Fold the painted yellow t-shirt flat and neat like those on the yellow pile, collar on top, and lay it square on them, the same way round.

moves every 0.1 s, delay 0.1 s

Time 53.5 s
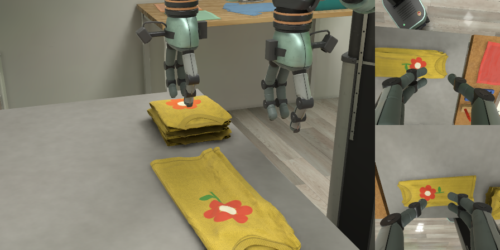C523 R497586486501600500469500595040t500471645i512528647m488528647e537540555 L541586455501600500531500405040t500529645i512472647m488472646e600539507

R501518501e498518499 L502518502e500518498
R501519502e498518499 L501520501e500518498
R501518502e498518499 L501519501e499517497
R501520501e498518499 L501519501e499518498
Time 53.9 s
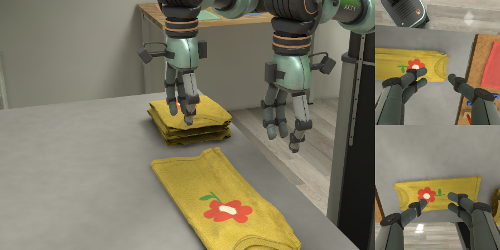C523 R497595486501600500469500595040t500471645i512528647m488528647e537549555 L541595455501600500531500405040t500529645i512472647m488472646e600548507

R501520501e498517499 L501519501e500518498
R501519501e498517499 L501519501e499517498
R501518501e498517499 L501519501e500517498
R501518501e498518499 L501518501e499518498
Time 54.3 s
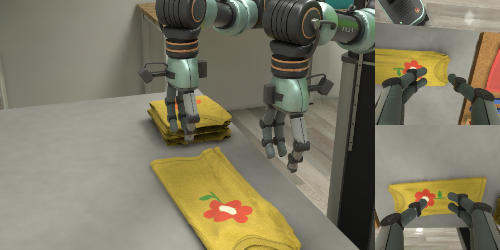C523 R497604486501600500469500595040t500471645i512528647m488528647e537558555 L541604455501600500531500405040t500529645i512472647m488472646e600557507

R501519501e498518499 L501519501e500518498
R501519501e498518499 L501519501e500518498
R501519501e498518499 L501519501e500518498
R501521501e498519499 L501521501e500519498
